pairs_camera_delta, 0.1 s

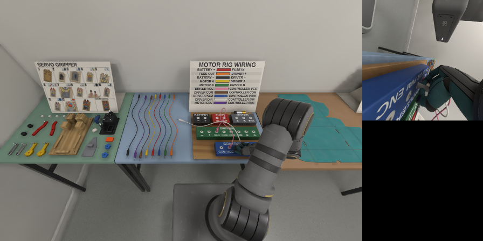R 278 124 730, -33 -20 92, -91 32 -26, 0, tips 12 32 89, 15 50 90, 5 38 52. Base. Head 0 52. Camera 703, 0 -62 -79

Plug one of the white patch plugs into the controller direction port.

position x=+0 y=+4 z=+5 rotation rx=-0.1 ry=+0.1 rz=-0.1 thumb thumb_x=+5 thumb_y=+16 thumb_z=-8 index index_x=+4 index_y=-16 index_z=-10 middle middle_x=+0 middle_y=+0 middle_z=+0 | base forward=+0 left=+0 turn_left=+0.0
